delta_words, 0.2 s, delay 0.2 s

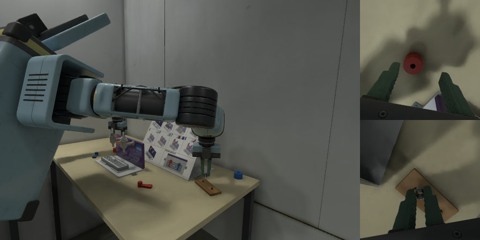R 111 326 754, 0 100 1, 99 0 -13, 13. L -387 304 1176, 0 100 0, 93 0 -37, 60. Base. Camera 376, 0 14 99, 100 -1 0

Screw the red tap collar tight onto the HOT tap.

R left 60 up 78 away 22 cw 6 close 4 L right 0 B500500500
